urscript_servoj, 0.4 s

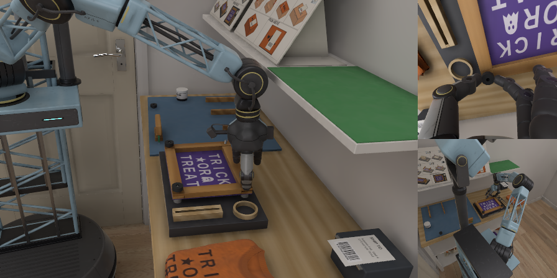R joints -25 55 43 77 -39 59 -81, 585 628 90, 2 7 -100, -90 43 1, 23, tips 0 -23 175, 30 103 173, 0 23 178, -30 99 175. Torso joints 466. Base. Camera 1329 225 621, -83 32 -45, 34 94 4
servoj([-0.4372, 0.9603, 0.7541, 1.3487, -0.6814, 1.0234, -1.4055])
rq_move(216)
set_thumb([0.000, -0.023, 0.175])
set_index([0.030, 0.103, 0.173])
set_middle([0.000, 0.023, 0.178])
set_ring([-0.030, 0.099, 0.175])
set_torso([0.466])
set_base([0.000, 0.000, 0.0000])

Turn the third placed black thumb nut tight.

servoj([-0.5182, 0.9099, 0.5959, 1.3443, -0.5234, 0.9734, -0.7554])
rq_move(241)
set_thumb([0.000, -0.013, 0.171])
set_index([0.030, 0.101, 0.174])
set_middle([0.000, 0.003, 0.170])
set_ring([-0.030, 0.098, 0.175])
set_base([0.000, 0.000, 0.0001])
